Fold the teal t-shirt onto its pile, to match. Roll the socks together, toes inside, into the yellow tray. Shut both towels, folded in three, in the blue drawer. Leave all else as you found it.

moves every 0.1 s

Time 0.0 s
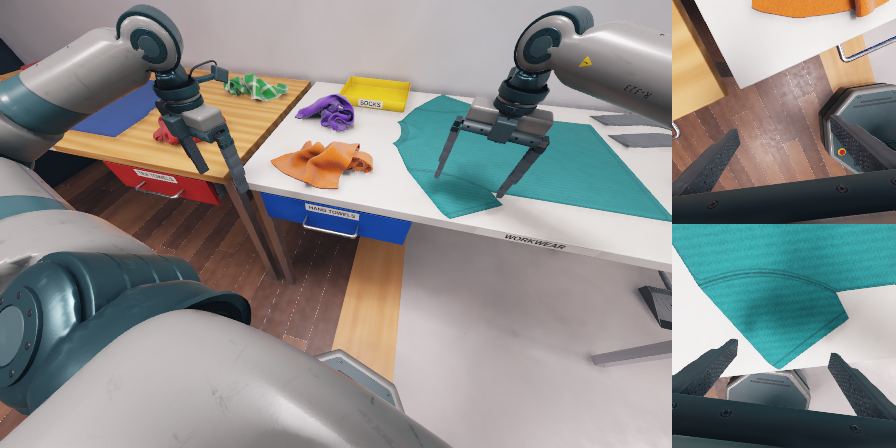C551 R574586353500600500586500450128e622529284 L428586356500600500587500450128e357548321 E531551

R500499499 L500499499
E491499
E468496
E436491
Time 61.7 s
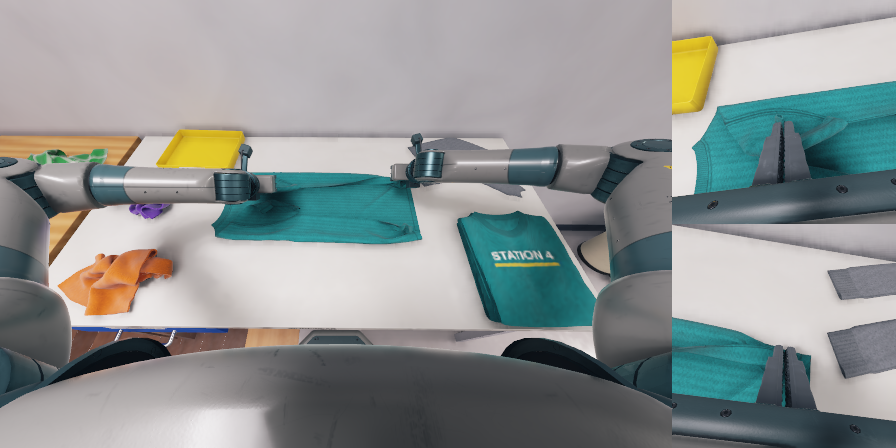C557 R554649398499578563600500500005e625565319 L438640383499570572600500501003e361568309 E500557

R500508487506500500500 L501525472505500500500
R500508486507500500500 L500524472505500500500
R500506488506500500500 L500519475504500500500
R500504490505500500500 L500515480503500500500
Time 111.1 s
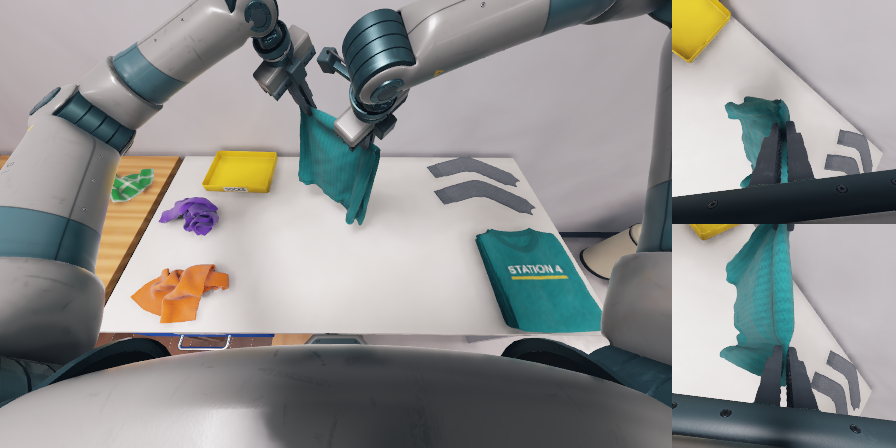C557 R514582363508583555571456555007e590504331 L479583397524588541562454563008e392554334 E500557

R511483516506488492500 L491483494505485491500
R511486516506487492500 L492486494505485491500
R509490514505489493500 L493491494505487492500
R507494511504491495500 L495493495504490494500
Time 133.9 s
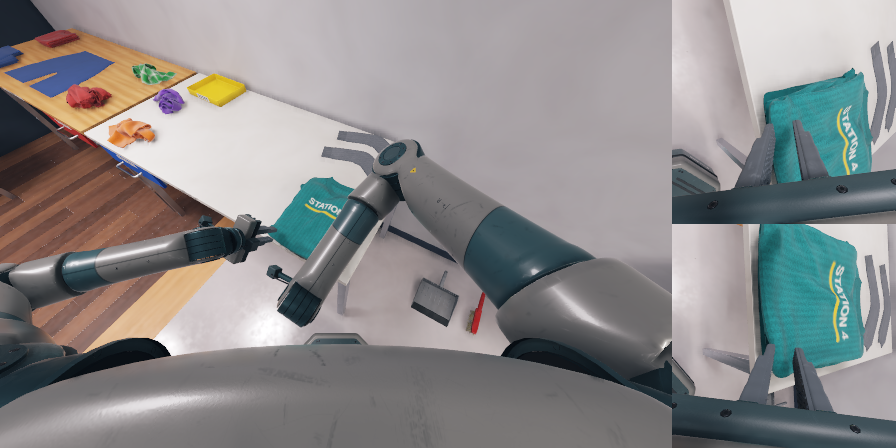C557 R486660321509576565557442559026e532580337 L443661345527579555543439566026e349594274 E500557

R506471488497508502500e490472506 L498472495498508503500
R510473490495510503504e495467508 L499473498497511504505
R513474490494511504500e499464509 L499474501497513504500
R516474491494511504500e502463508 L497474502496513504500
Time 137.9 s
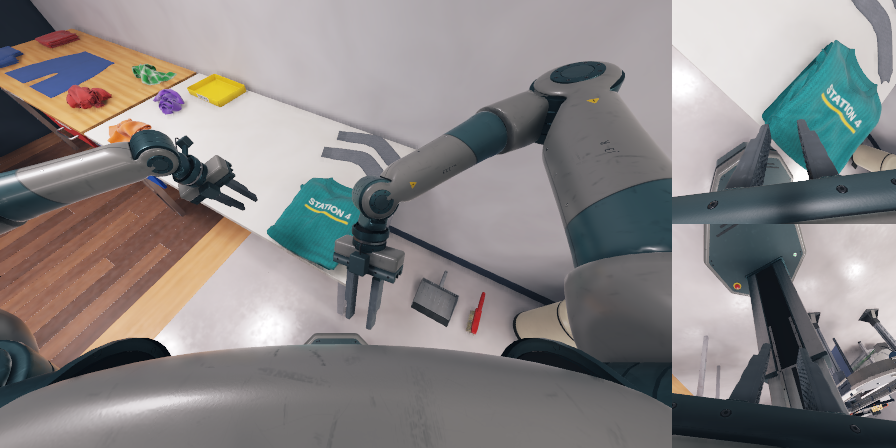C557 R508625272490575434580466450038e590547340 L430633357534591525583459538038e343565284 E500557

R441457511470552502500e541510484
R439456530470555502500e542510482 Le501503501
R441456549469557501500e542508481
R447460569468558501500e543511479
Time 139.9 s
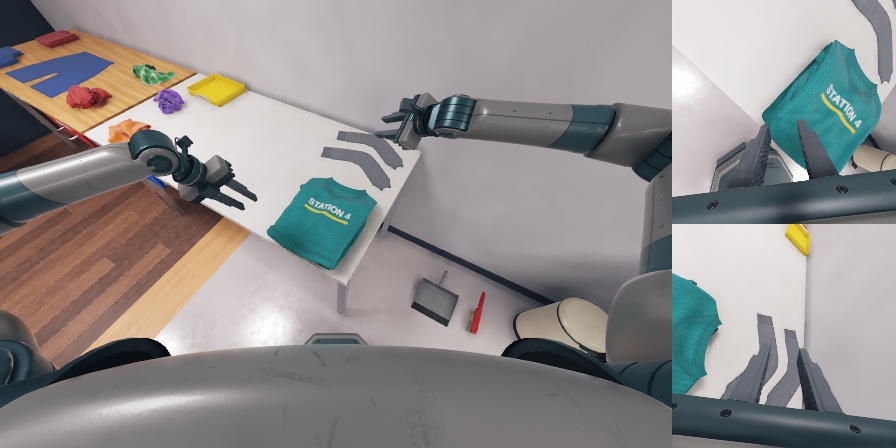C557 R534606412462559571548447570038e629551317 L430633357534591525583459538038e343566284 E500557

R564512507471545515500
R557512498473543513500
R551511491475539512500
R544509486477536511500
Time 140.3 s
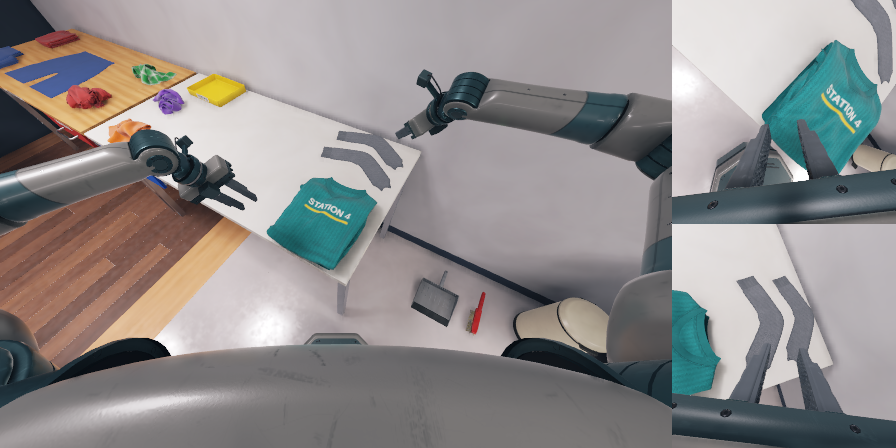C557 R553610412484576563583476550038e630550317 L430633357534591525583459538038e343566284 E500557

R539508481479533510500
R533506479481530508500
R528505478483526507500
R522503479484523506500
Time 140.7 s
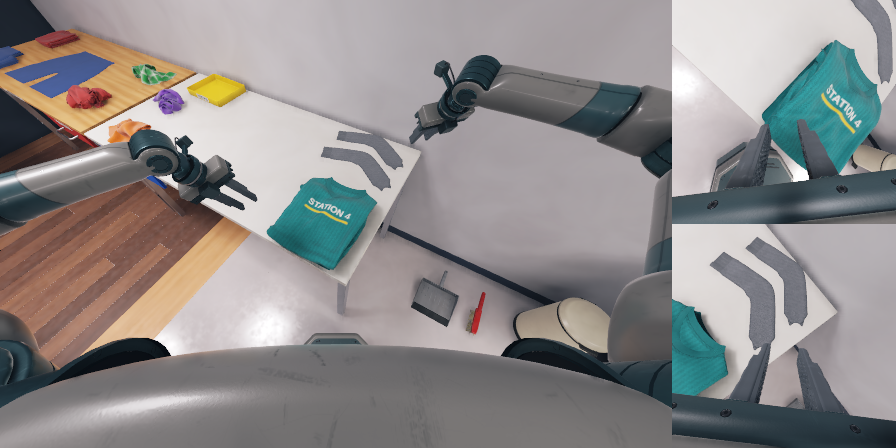C557 R564613406495587549597493523038e630549316 L430633357534591525583459538038e343566284 E500557

R518501480486520504500
R514500482488516503500
R511499485491513503500
R508499488493510502500
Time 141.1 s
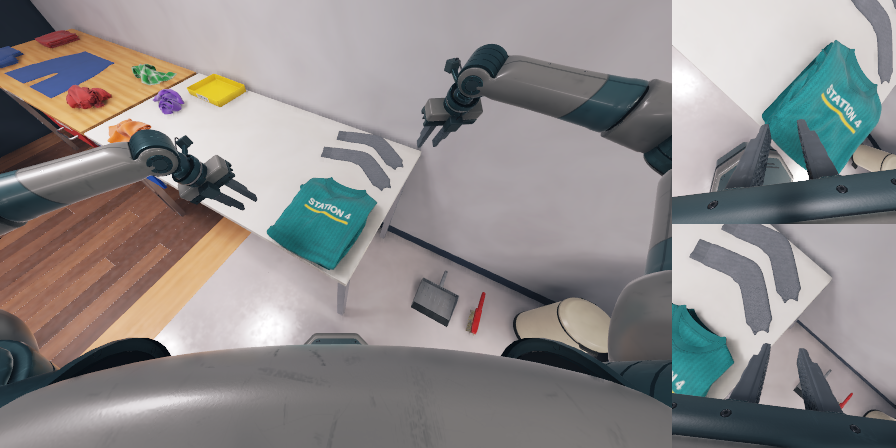C557 R568613401499593537600499505038e630547316 L430633357534591525583459538038e343566284 E500557

R506499491
R503499494497503501500
hold
hold
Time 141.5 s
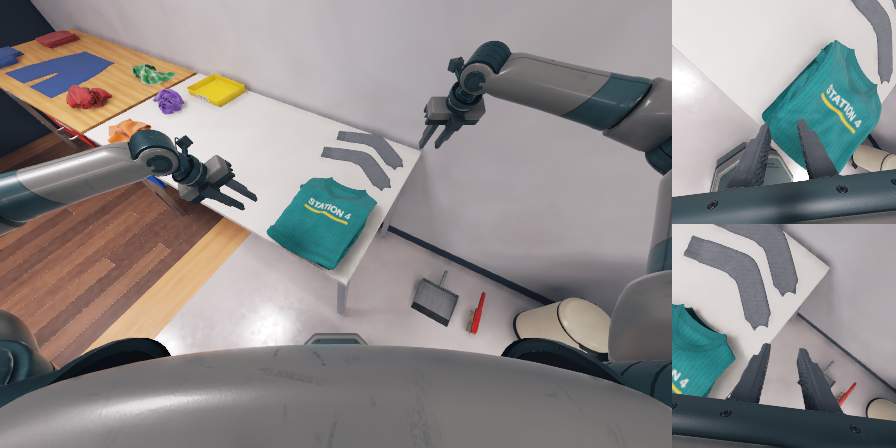C557 R569613399499594534600500501038e630547316 L430633357534591525583459538038e343566284 E500557

hold
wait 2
B500501499
B502506497
B506515492
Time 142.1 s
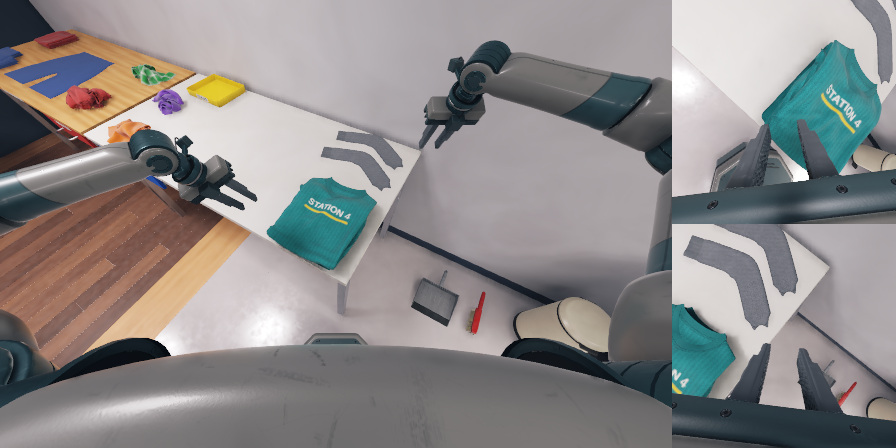C557 R569613399499594534600500501038e630547317 L430633357534591525583459538038e342566284 E500557

B511525486
B515534481
B519542477
B522549474
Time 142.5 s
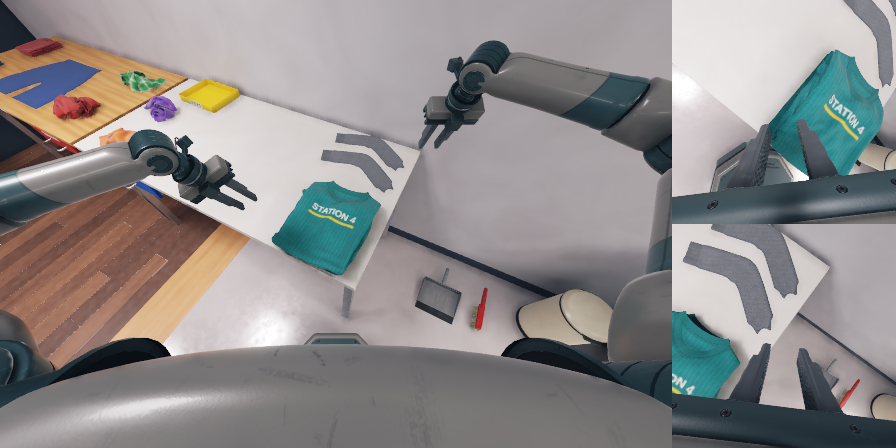C557 R569613400499594534600500501038e629547317 L429633357533591525583459538038e342566284 E500557

B524555470
B525558468
B527560466
B527561466
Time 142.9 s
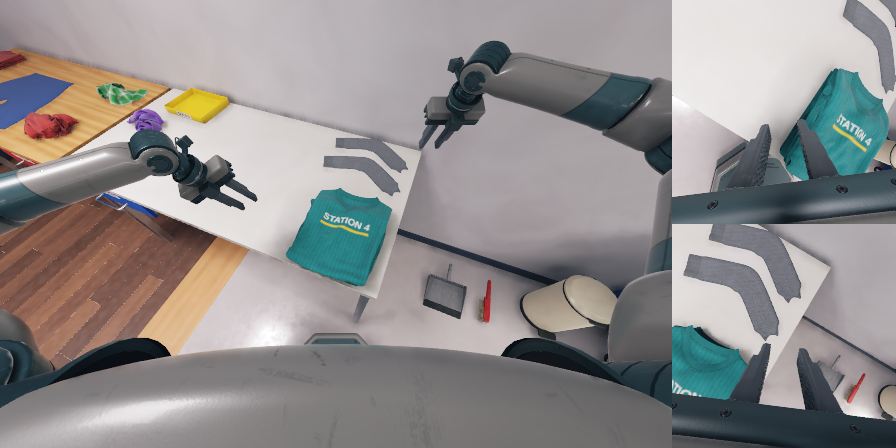C557 R569613400499594534600500501038e630547317 L430633357534591525583459538038e343566284 E500557

B527560467
B525557468
B524552470
B521547474
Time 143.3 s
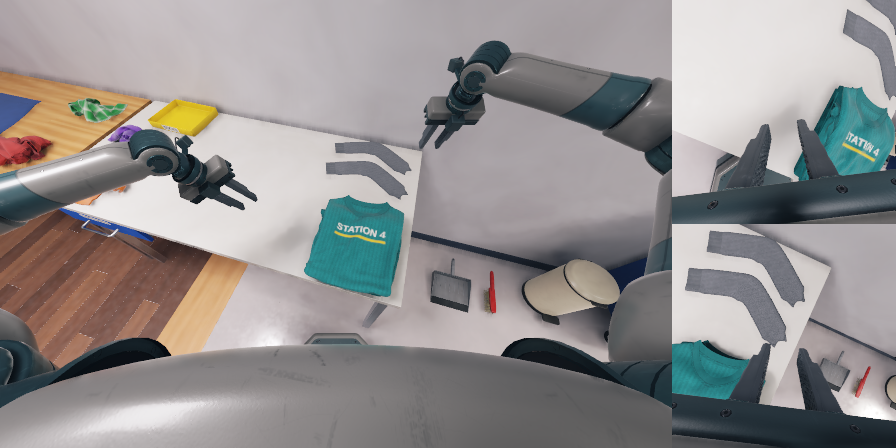C557 R569613399500594534600500501038e631547316 L430634357534591525583459538038e344566283 E500557

B517540478
B513532482
B510523487
B506513493
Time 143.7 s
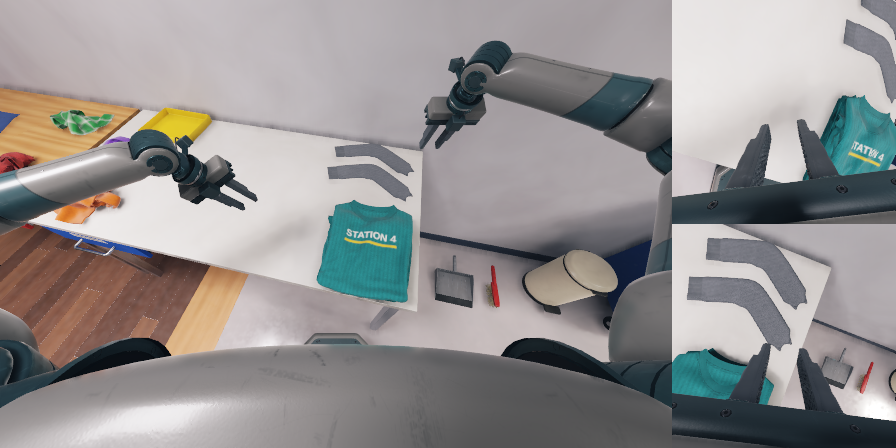C557 R570613399500594534600500501038e632547316 L431633356534591525583459538038e344566283 E500557

B503506497
B506508494
B515517487
B524528479
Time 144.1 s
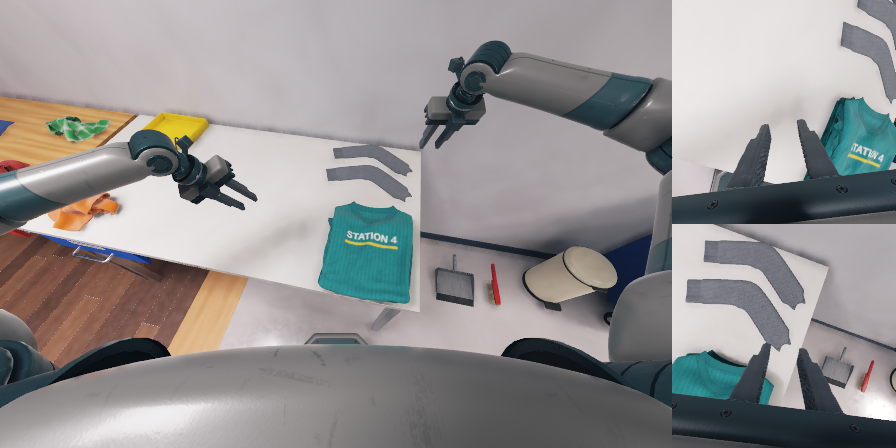C557 R569613400499594534600501501038e628547318 L429632357533591526583459537038e341566285 E500557

B532537474
B537543470
B540546467
B539546466
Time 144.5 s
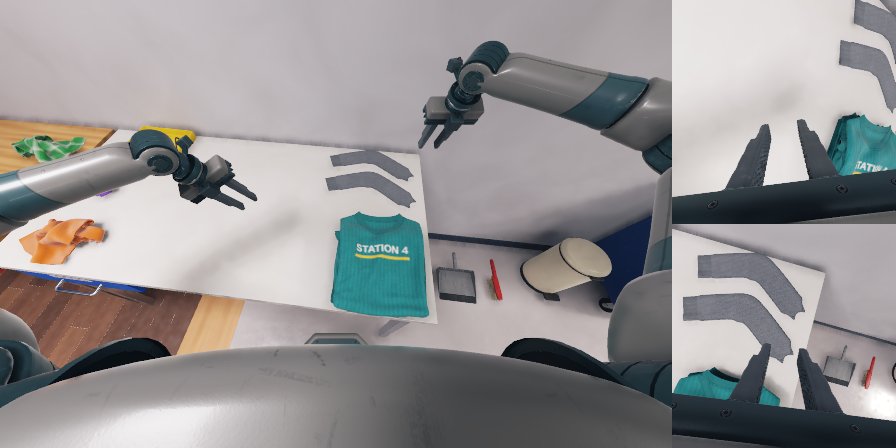C557 R569613400500594534600500501038e631547316 L430634357534591525583459538038e344566284 E500557

B537543468
B532537472
B526530478
B518521485
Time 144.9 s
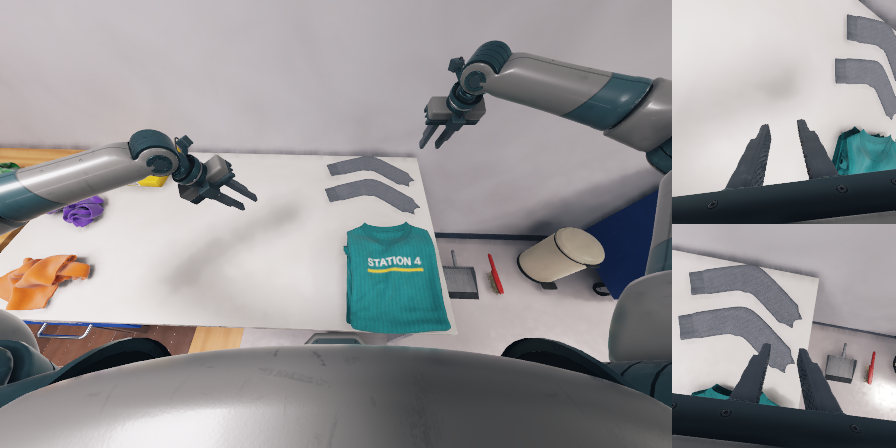C557 R570613399500594534600500501038e632547315 L430634356534591525583459538038e344566283 E500557

B509511492
hold
hold
hold
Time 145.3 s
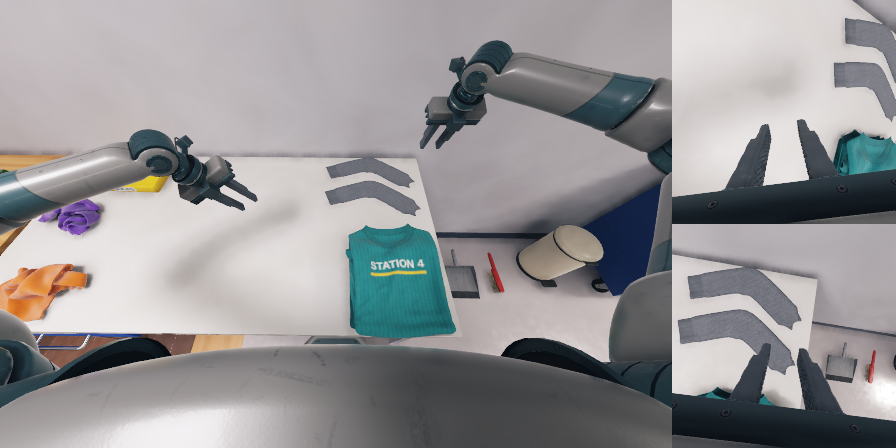C557 R570613399499594534600500501038e631547316 L430633356534591525583459538038e343566283 E500557

hold
R498501502
hold
hold
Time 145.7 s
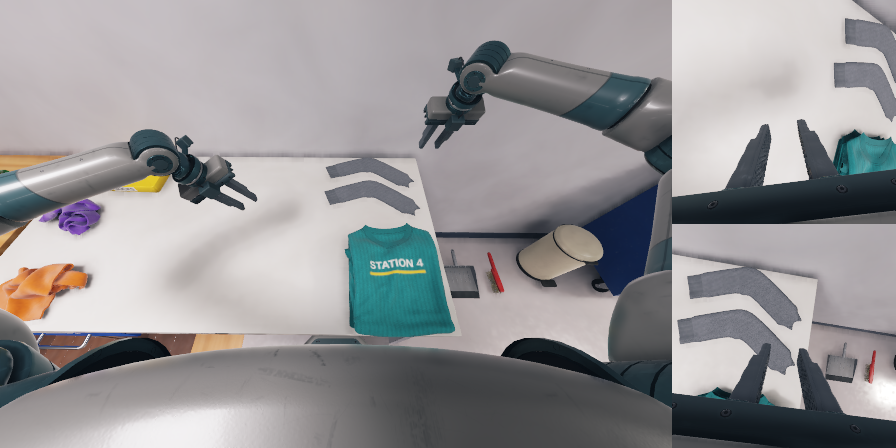C557 R569613399499594534600500501038e631547316 L430633357534591525583459538038e343566283 E500557

hold
hold
hold
hold
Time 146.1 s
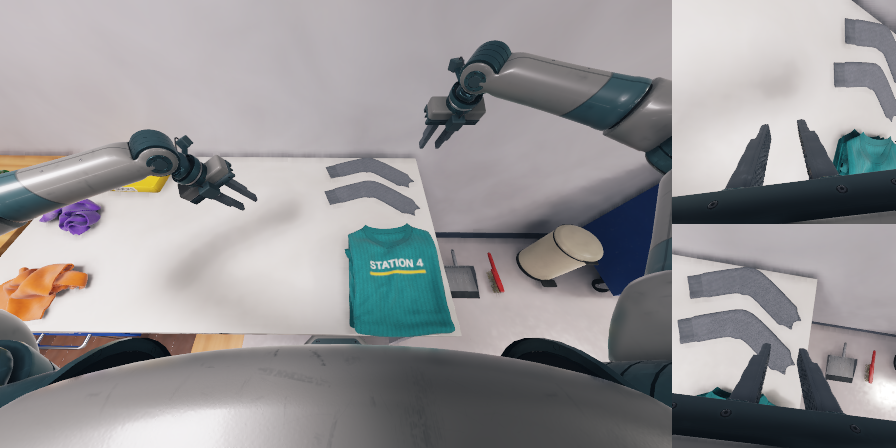C557 R569613399499594534600500501038e630547317 L430633357534591525583459538038e343566284 E500557

hold
hold
hold
R501503498e498505502 L500503499e501505502
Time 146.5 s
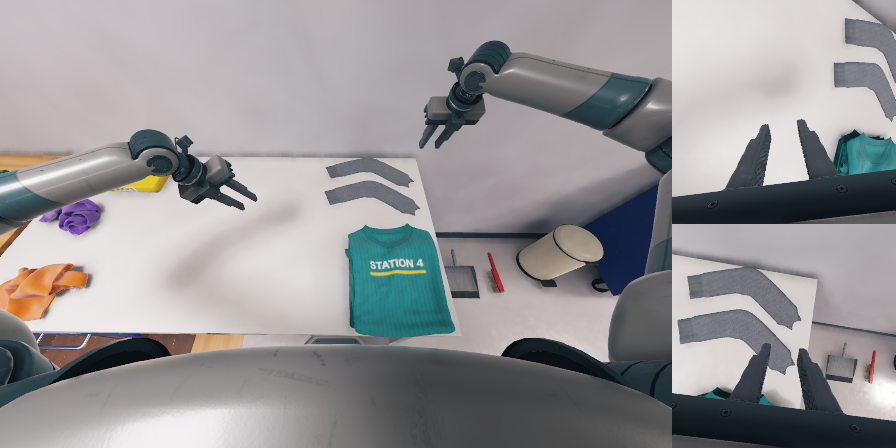C557 R569613399499594534600500501038e630547316 L430633357534591525583459538038e343566284 E500557

R501510499e498512502 L500510499e501512502
R500520499e498521502 L500520499e501521502
R500527499e498528502 L501527499e501528502
R500534499e498533502 L501534499e502533502
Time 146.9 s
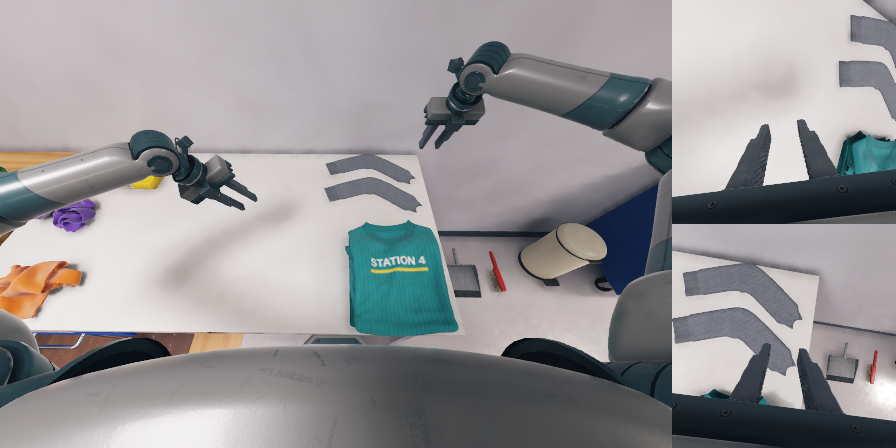C557 R569614399499594534600500501038e630546316 L430634357534591525583459538038e343565284 E500557

R500534499e498533502 L501534499e502533502
R500530499e498531502 L500531499e501531501
R500527499e498529502 L500527499e501529502
R501526499e498529501 L500526499e501529502
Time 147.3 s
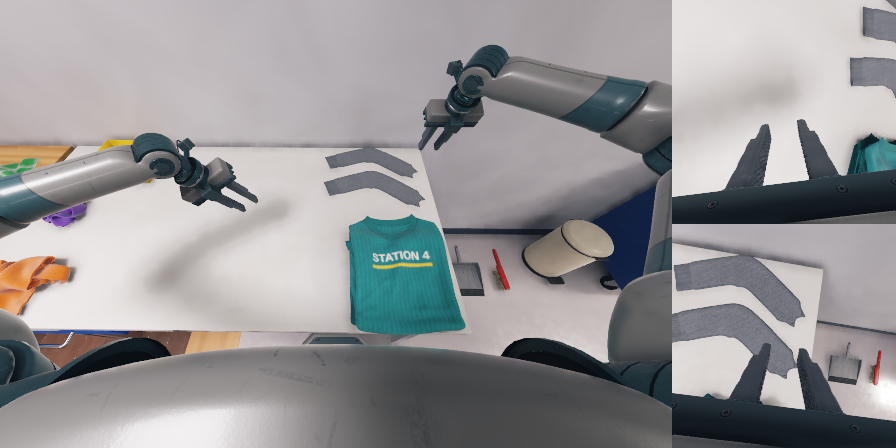C557 R569615399499594534600500501038e630547316 L430635357534591525583459538038e343566284 E500557

R501528499e498530501 L500527499e501529502
R501527499e498530501 L500527499e501529502
R500527499e498529502 L500526499e501529502
R500523499e498527502 L500523499e501528502
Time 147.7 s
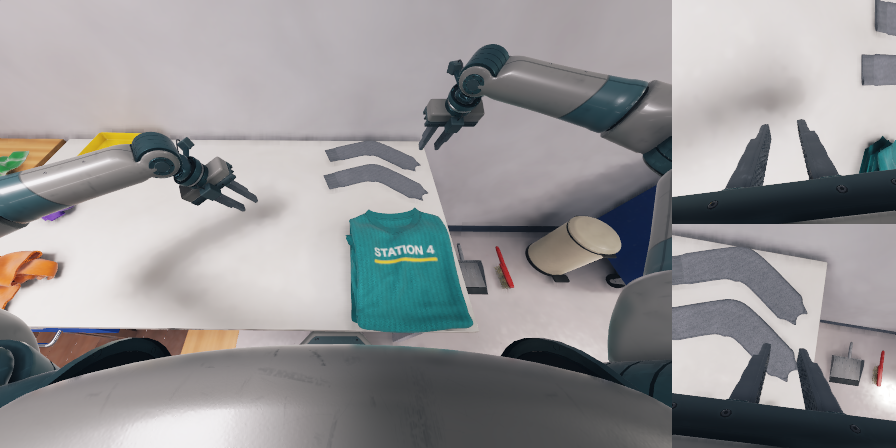C557 R569615400499594534600500501038e630547316 L430635357534591525583459538038e343565284 E500557

R500516498e498521502 L501516499e501522502
hold
hold
hold
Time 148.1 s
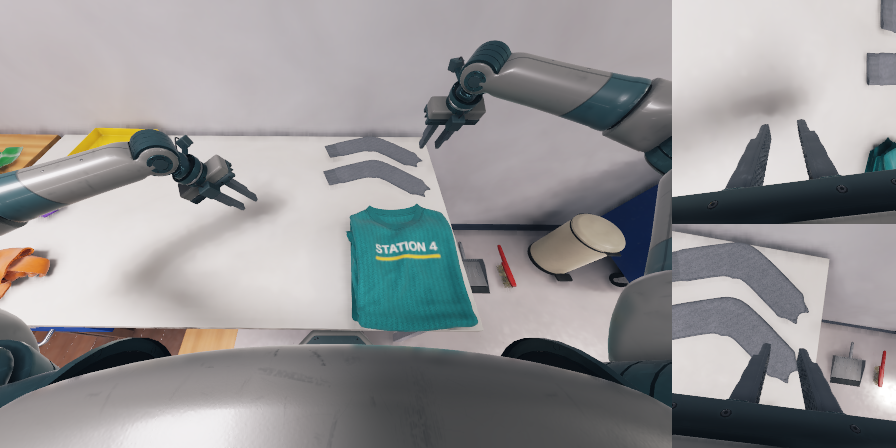C557 R569613399499594534600500501038e630547316 L430633357534591525583459538038e343566284 E500557

hold
L500500499
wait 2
R500500500 L505498505501500501500
R500501501501501500500 L511496512502500503500
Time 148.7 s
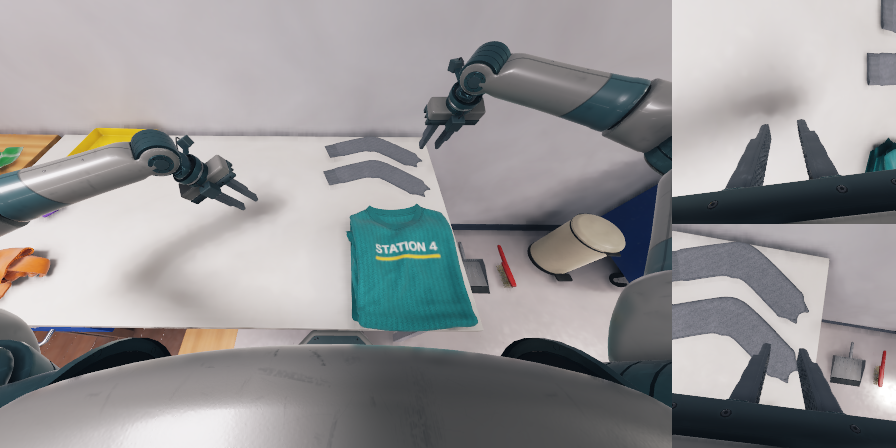C557 R569613400499594534600500501038e631548317 L431633358533591526583459538038e343566284 E500557

R500503503501503500500 L521494524503500505500
R501505504501504500500 L529493534504501507500
R501506506501505500500 L535492541504501508500
R501508507501505500503 L536492544505501509503
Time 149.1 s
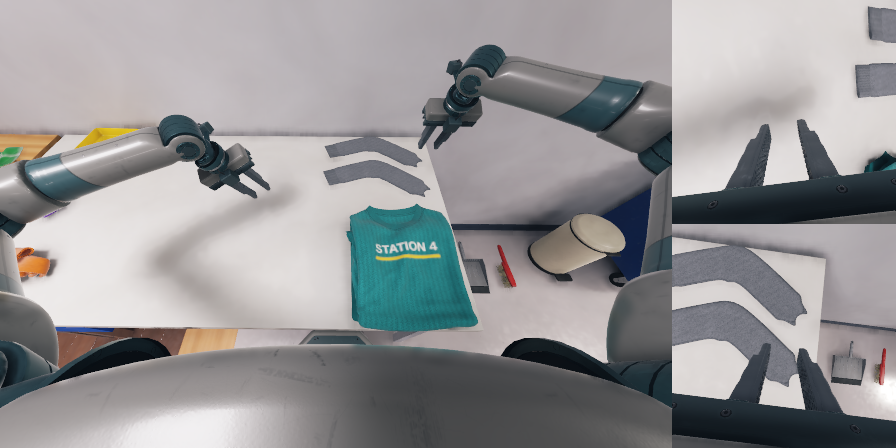C557 R569615401501594535600500497040e629548317 L439632369527592529586464535038e351569297 E500557

R500508508501505500500 L536492544505501509500
R499509509502504500500 L536493544505501509500e546500550
R499509510502505500500 L536494543505500509500e548497548
R500511511502505500500 L535495543506500509500
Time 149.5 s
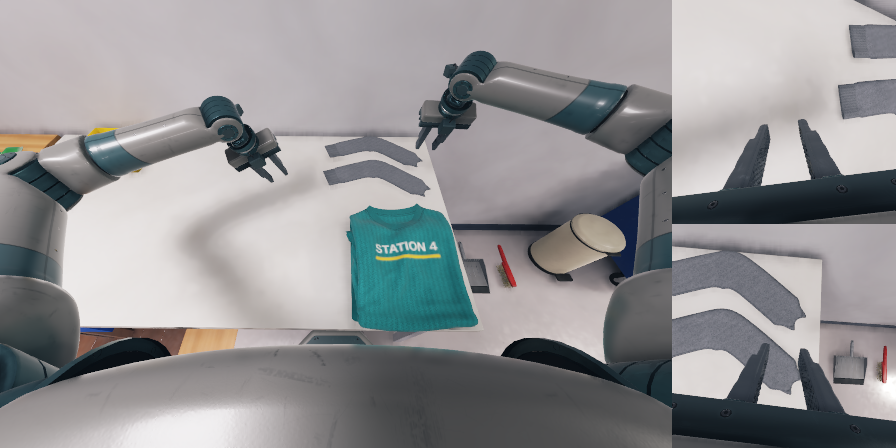C557 R569618405503593536600500491041e627550319 L451630383518593533590471533041e366569313 E500557

R500511512501505500500 L534495544506500509500
R500512513501505499500 L534496543506501509500
R499513513501505499500 L534497543505501509500
R499513514502505500500 L533497543506501509500
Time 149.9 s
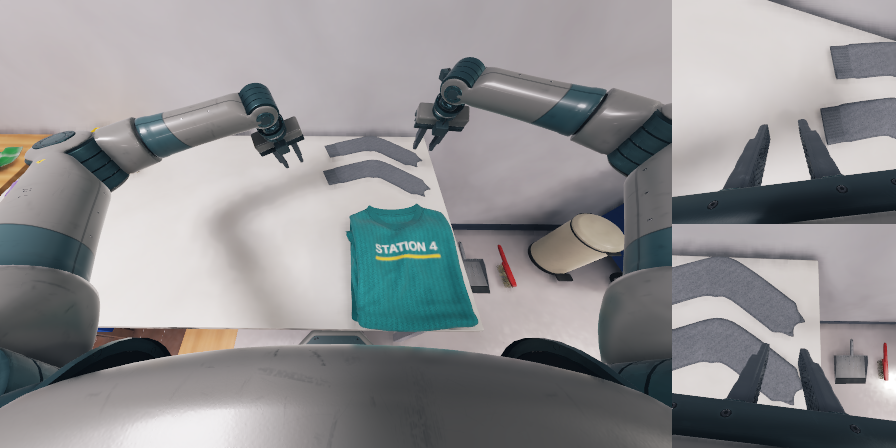C557 R569623409506593537599500485041e624552321 L462629398508592538593479531041e382568326 E500557

R499513514502504500500 L533498543506501509500
R500513515502504500495 L532498542506501509495e555495526
R499515515502505500500 L532498542506501508500e556494524
R500516516502507499500e482508512 L532499542507502508500e556494521
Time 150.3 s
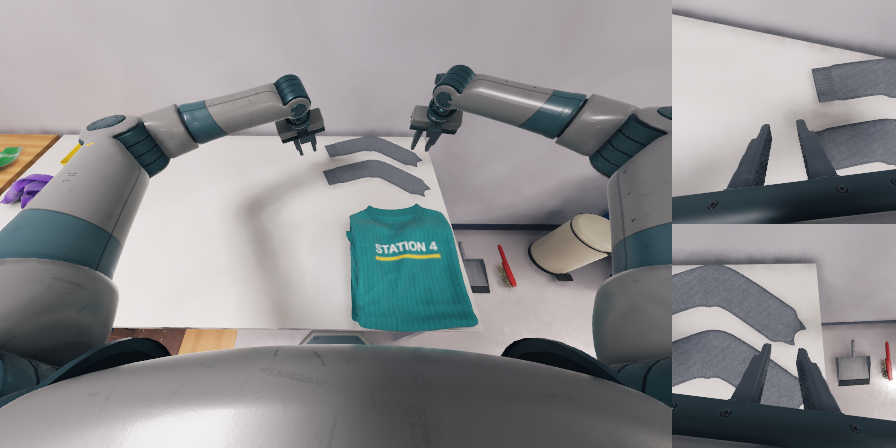C557 R569628414507592538598500480036e620555324 L472628412500590543595487529036e399566335 E500557

R499516517502508499500 L531504542508503507500
R499517519502509499500 L531509543508504507500
R499519521501509500500 L530515543509504507500
R500521522501510500500 L530520543509504507500
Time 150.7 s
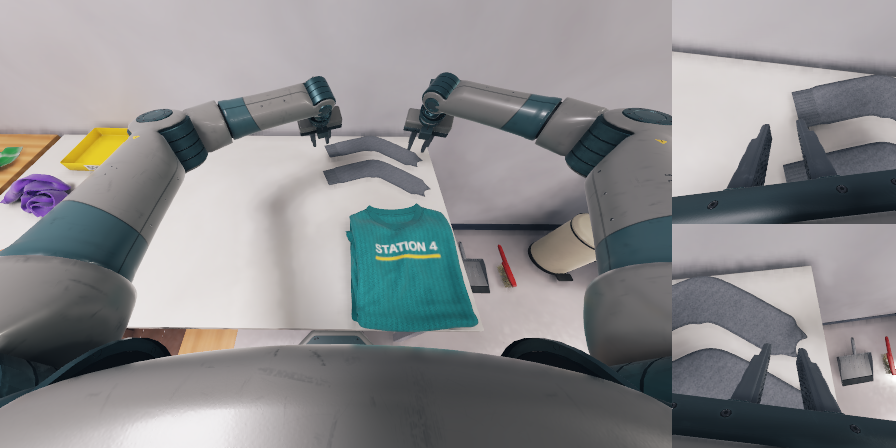C557 R569634421512592538596500471036e614558328 L483632427494586550597493524036e417566340 E500557

R500522524502510499500 L530525542509504507500
R499522524502509499500 L529527541509504507500
R499520522502508499500 L525525535508504506500
R499516518502507499500 L520521528507504505500
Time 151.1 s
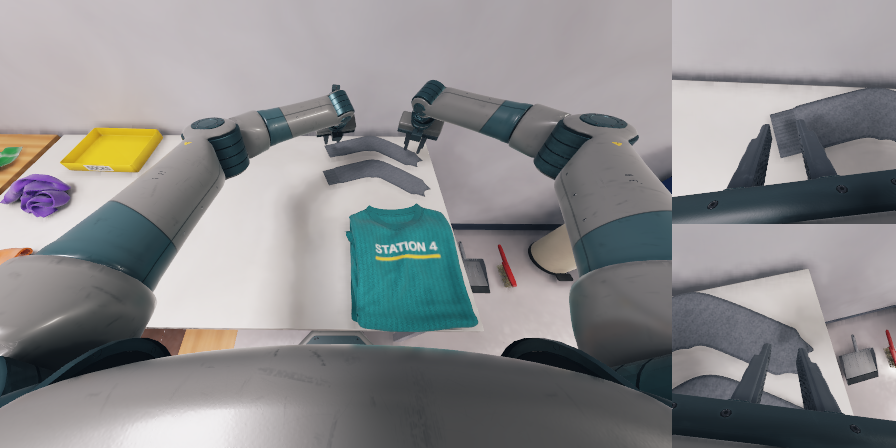C557 R569642429516591538592500461036e605563332 L492640440490581558598498519036e437571341 E500557

R499510511 L512513517
L505507508503501502500
R499501501 L500502502
hold
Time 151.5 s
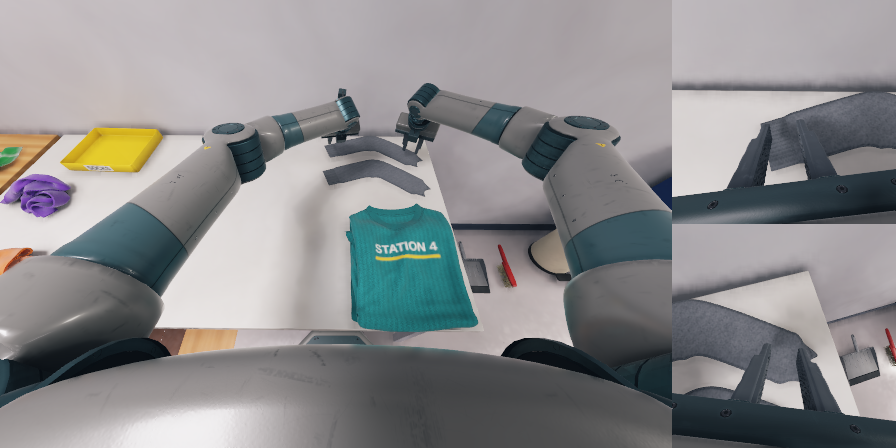C557 R569644431518591538591500458036e601565334 L494643444489579560598500518036e446573340 E500557

hold
hold
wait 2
R498497499 L497499498
hold
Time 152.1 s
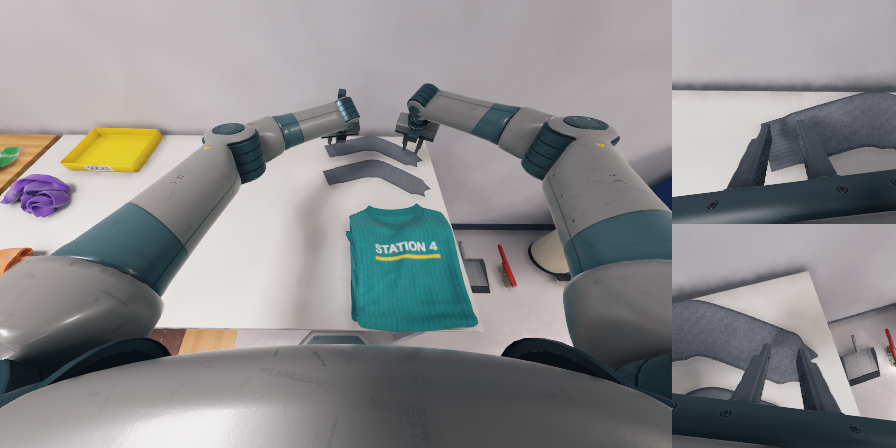C557 R568644431518591539591500458036e601565334 L494643444489579560598500518036e446573340 E500557

R497497499
hold
hold
hold
R500502498 L499502499
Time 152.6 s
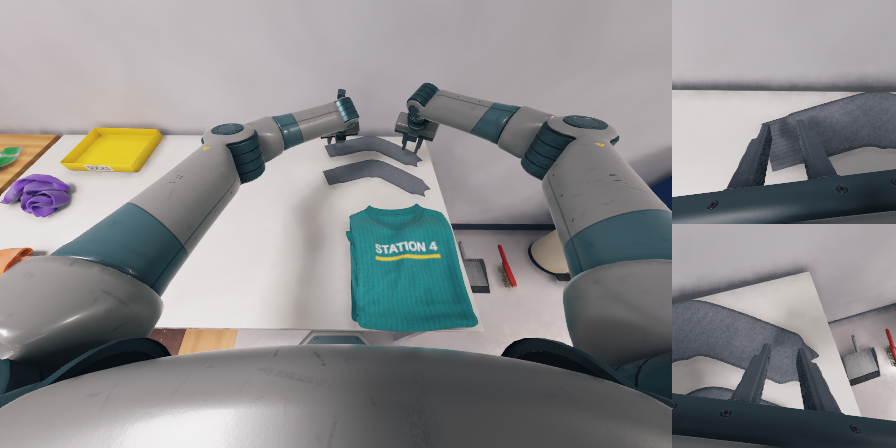C557 R568643431518591539591500458036e600565334 L494643444489579560598500518036e445573340 E500557

R500506498 L500505499
R500513498 L501511499e512505497
R500516499e492508502 L502515499e515506496
R499516498 L502515499
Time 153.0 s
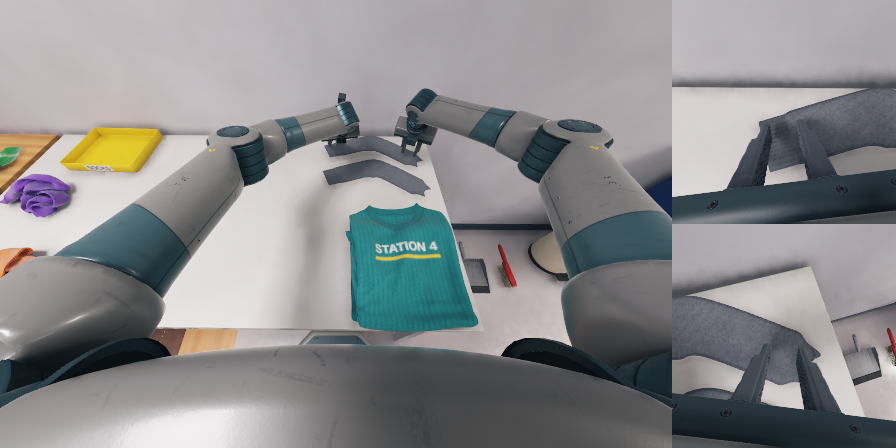C557 R568648431518591538591500458036e600566334 L494647444489579560598500518036e447574340 E500557

R500512498 L502512499
R500507498 L500507498
R500503498
hold
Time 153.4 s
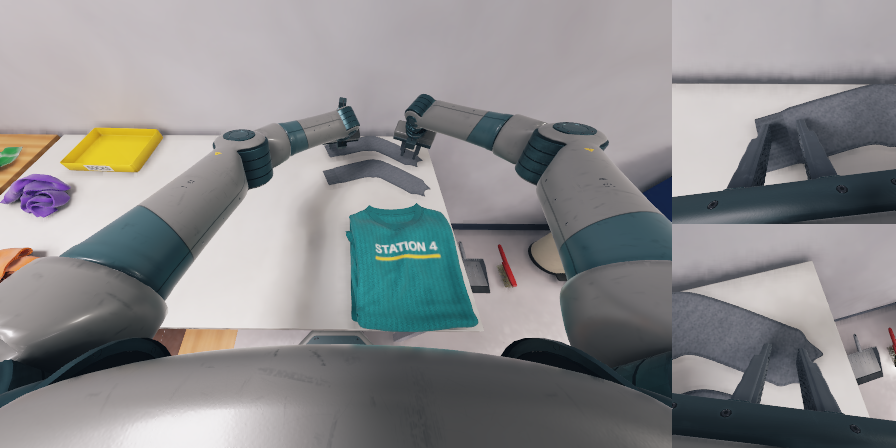C557 R568651431518591539591500458036e599568334 L495650444489579560598500518036e449576339 E500557

hold
R499499499 L499499498
hold
R499500499 L499500498
R499501499 L499502498
R499502499 L499503498
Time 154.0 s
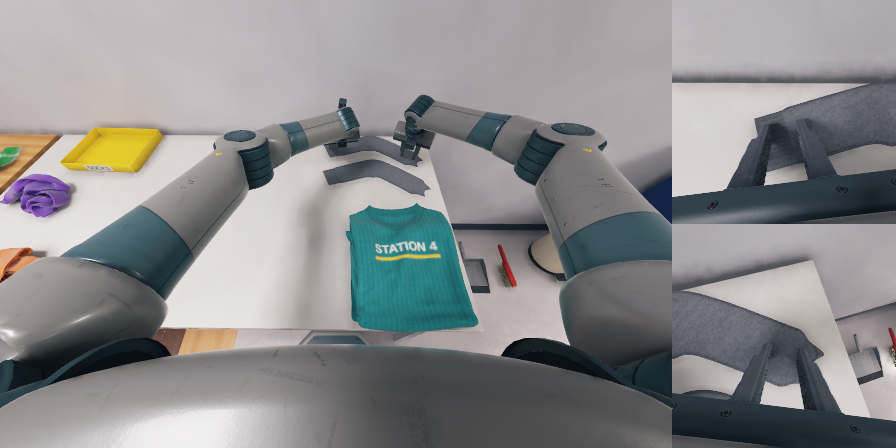C557 R568651431518591539591500458036e599568334 L495651444489579560598500518036e450576339 E500557

R499503499 L499504498
R499503498 L499504498
R499503498 L499505498
R499503499 L499506498
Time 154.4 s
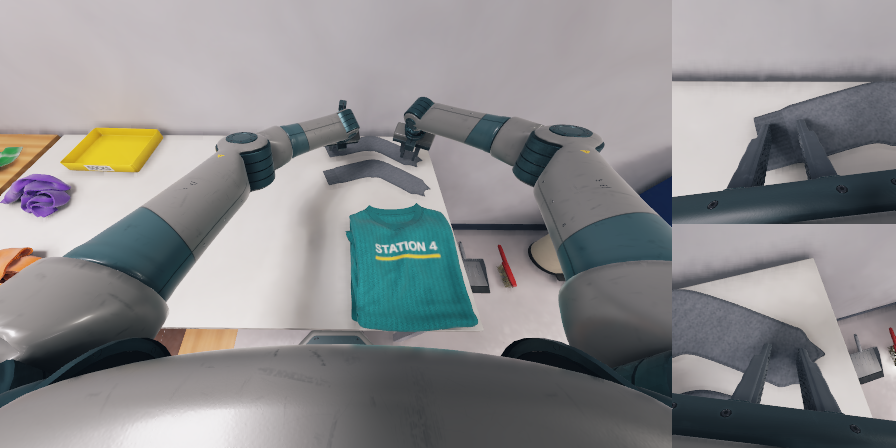C557 R568652431518590539591500458036e599569334 L495652444489579561598500518036e450577339 E500557

R500504499 L499507498
L499506498
L499505498
R499504499499500500493 L500505498499501500493
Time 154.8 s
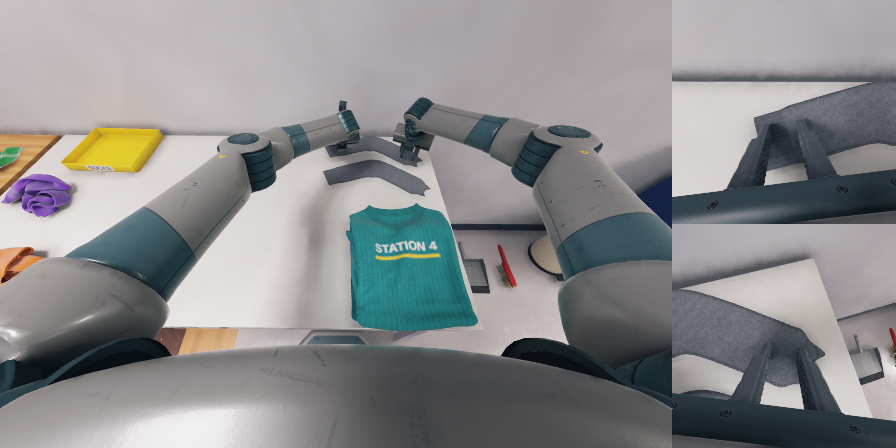C557 R568652432518590539591500458036e598569335 L495652445489578561598500518036e451577339 E500557

R498504500
R497504500499500500493 L501505499499500499490
R497503500 L502504499
R496503500500500500496 L502504499499500500497
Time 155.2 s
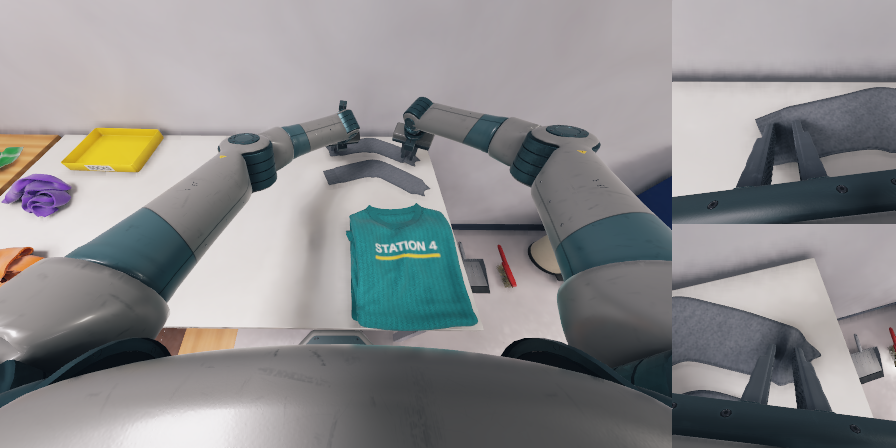C557 R568652432518591539591500458021e598569335 L496652445489578561598500518021e452577339 E500557

R495503501 L503504499
R495503501500500500495 L503504499499500500494
L503504498
R496503500499500500495 L503504498499500499496
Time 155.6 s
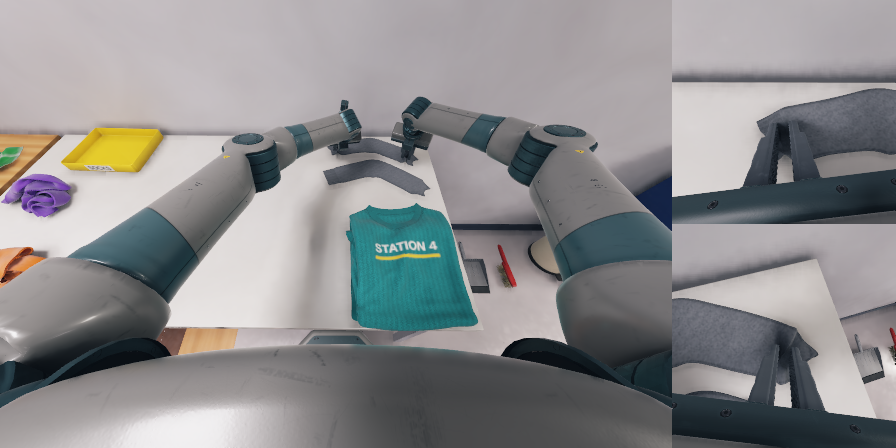C557 R567652432518590539591500458011e597569335 L497652445489578561598500518011e454577339 E500557

R495502500 L503504498
R495503500499500501495 L503504498500500500494
R495503501500500501495 L503504499500500500494
L503504498
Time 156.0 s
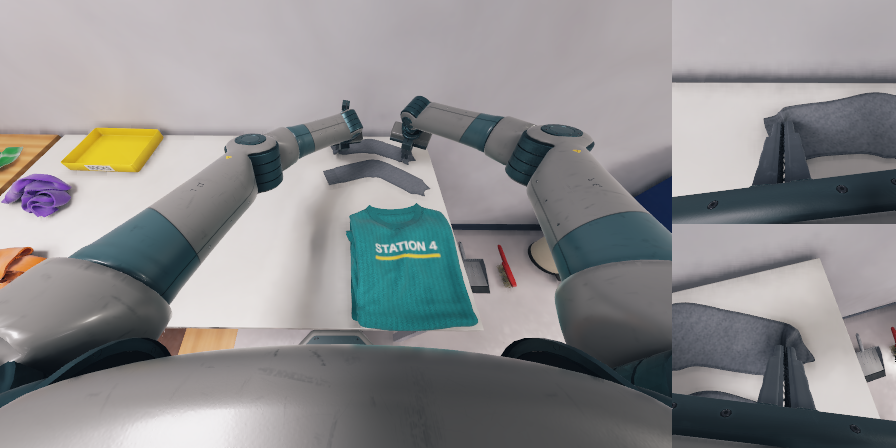C557 R566652433517591538591500458004e596570336 L498652445489578561598500518003e455577338 E500557

R497502500500500500500
hold
hold
hold
R499503499
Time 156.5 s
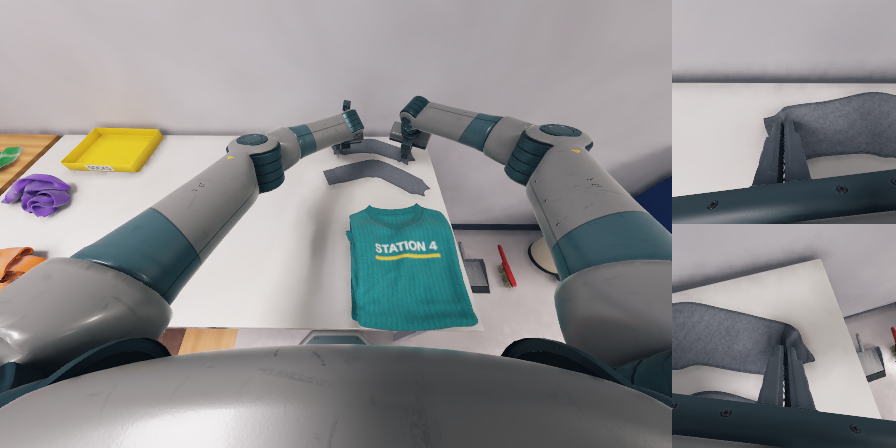C557 R566652433518591539591500458004e595570336 L498652445488578561598500518003e456577338 E500557

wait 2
R499497498 L499498497499501499500
R499490497 L499491496
R499480494 L499481493
R499470490 L499471489499500499500
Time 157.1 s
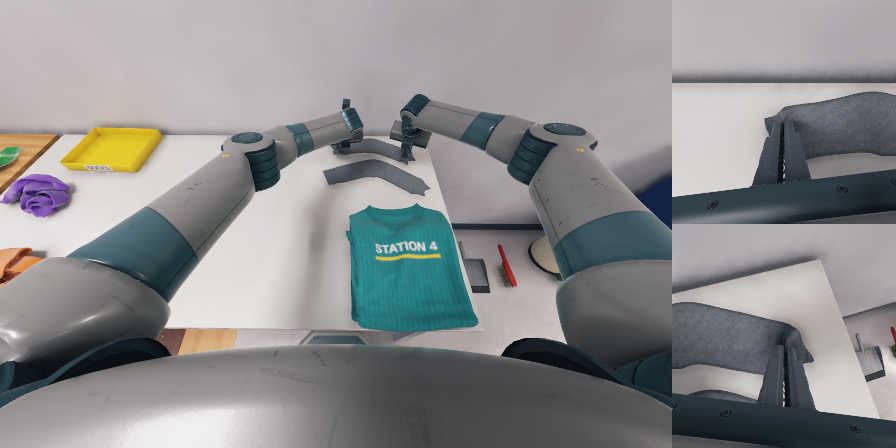C557 R565650431518591538591500458004e597568334 L498650444489579561598500517003e452576338 E500557

R499466486 L498466485
R499468483 L499468482499500500500
R499472481 L498473481
R499476478e514486495 L499476479e481488504
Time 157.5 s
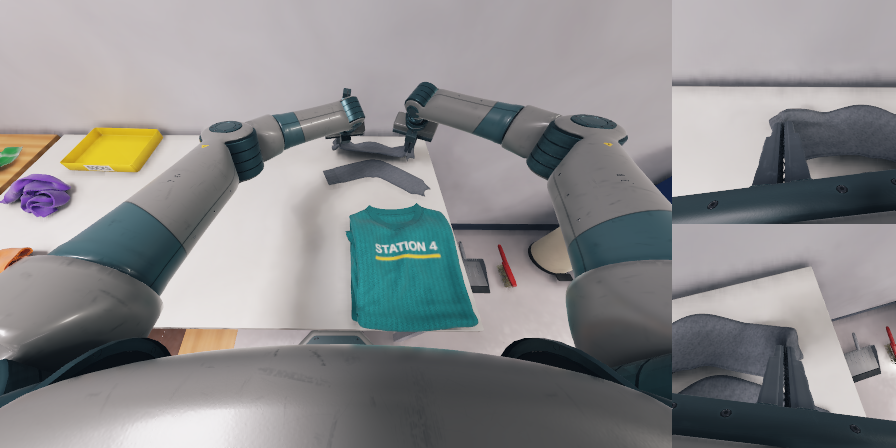C557 R565640427517591539591500458004e603563333 L498640439490579560598500517003e444572341 E500557

R500479474 L498479474e478489503
R499480471 L498480470e478490503
R499484468 L499484467
R499489468 L499490467
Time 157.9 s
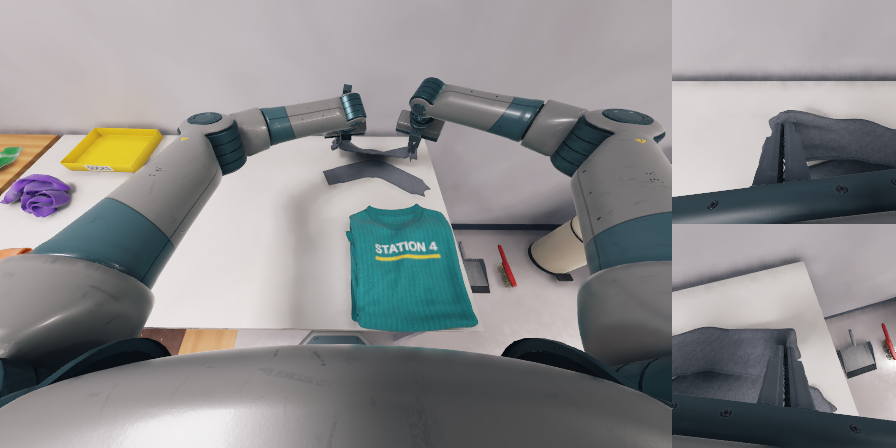C557 R565634418517591539591500458004e610559330 L498634431490579560598500517003e436568341 E500557

R499498469 L499499469
R499508471 L499508472
R499517472 L499517473
R499523474 L499523474
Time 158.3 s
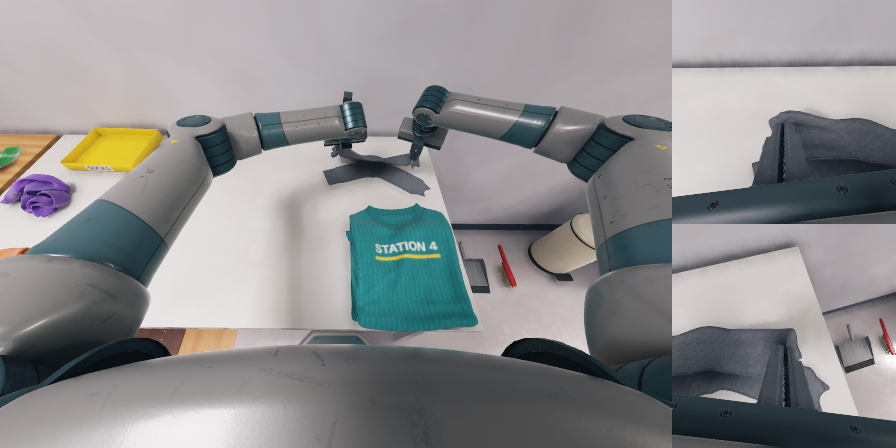C557 R566635409518591539591500458004e616560326 L498635421489579560598500517003e430570341 E500557

R499525474 L499525474e495515496
R499524475 L499525474
R499523474e505512494 L498524475
R499523475e505510494 L499523476
